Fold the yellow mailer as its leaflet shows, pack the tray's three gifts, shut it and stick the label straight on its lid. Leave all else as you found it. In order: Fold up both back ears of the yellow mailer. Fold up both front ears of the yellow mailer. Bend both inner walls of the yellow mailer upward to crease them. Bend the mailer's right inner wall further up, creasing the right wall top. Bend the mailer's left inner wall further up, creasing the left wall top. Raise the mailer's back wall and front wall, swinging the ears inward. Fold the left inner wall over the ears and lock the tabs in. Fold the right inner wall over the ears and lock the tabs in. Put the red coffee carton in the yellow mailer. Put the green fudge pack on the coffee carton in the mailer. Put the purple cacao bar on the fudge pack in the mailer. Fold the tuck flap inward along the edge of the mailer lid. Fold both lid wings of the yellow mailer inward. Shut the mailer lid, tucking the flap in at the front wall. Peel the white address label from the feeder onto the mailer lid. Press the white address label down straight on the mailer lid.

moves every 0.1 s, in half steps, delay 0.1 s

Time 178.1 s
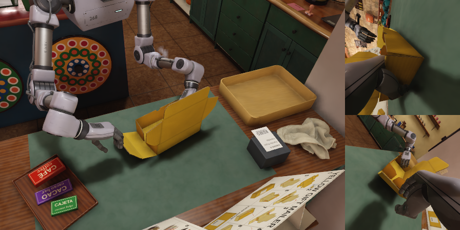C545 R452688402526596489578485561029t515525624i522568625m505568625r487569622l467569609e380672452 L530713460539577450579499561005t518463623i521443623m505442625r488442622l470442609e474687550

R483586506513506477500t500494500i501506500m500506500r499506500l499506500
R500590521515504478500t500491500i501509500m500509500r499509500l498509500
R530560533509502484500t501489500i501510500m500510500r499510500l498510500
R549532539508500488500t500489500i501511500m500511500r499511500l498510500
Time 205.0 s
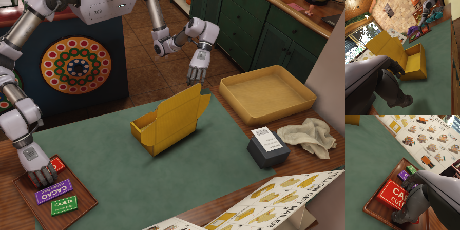C545 R393713389500600500569500428057t515509625i524581625m505581625r486581622l465582611e334656476 L532680491494598484536517592057t515489625i524418625m505417625r486417622l464417609e499684565

Rt500504500i500495500m500495500r500495500
R500496500t500503500i500499500m500499500r500494500l500498499
R501476501t500511499i500496499m500498499r500498500l501494500
R509454502500496500500t501520498i499492499m500497499r500498500l501493500
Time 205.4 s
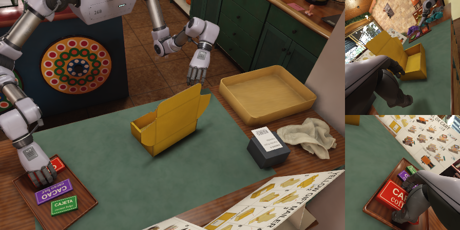C545 R393712390500600500569500428055t515509625i523580625m505580625r486578622l465580609e334654476 L532680491494599484536517592057t515489625i524418625m505417625r486417622l464417609e499684565

R540440509500486500500t501522497i499491499m500495499
R572438519500474500500t501522497i499489499m500493499r500497499l501497500
R596450528500466500500i499488499
R603464529500464500500
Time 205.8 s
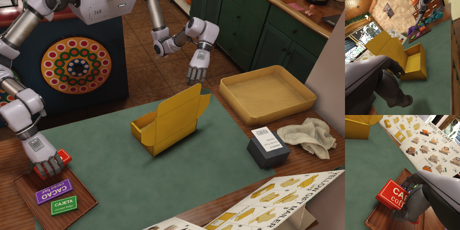C545 R406700393499600500580500440053t516511624i523579625m505579625r486579622l466577609e337655472 L532680491494599484536517592057t515489625i524418625m505417625r486417622l464417609e499684565

R606472529501464499500
R608474530501462499500
R606474529500462500500
R603474532500462500500
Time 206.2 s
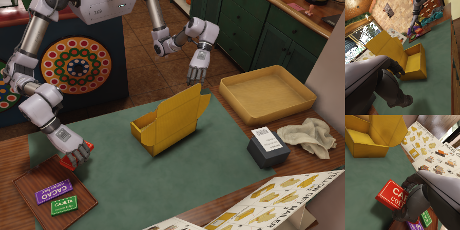C545 R428695400500600500593500463053t516511624i523579626m505579625r486579622l466577609e360669470 L532680491494599484536517592057t515489625i524418625m505417625r486417622l464417609e499684565

R589478535500464500500
R570484539500464500500
R560488544500462500500
R556490546500462500500
